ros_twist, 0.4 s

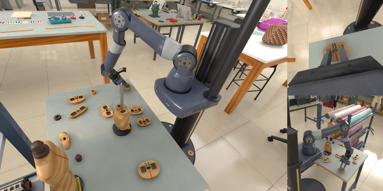R 246 -331 784, -66 -7 -75, -9 100 -1, 27. Base. Camera 585 499 1448, -40 -65 -65, -89 45 9

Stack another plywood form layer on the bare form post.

twist: {linear: {x: 0.024, y: 0.049, z: 0.102}, angular: {x: -0.05, y: -0.07, z: -0.62}}
gripper: {position: 0.000}
cmd_vel: {linear: {x: 0.000, y: 0.000}, angular: {z: 0.000}}
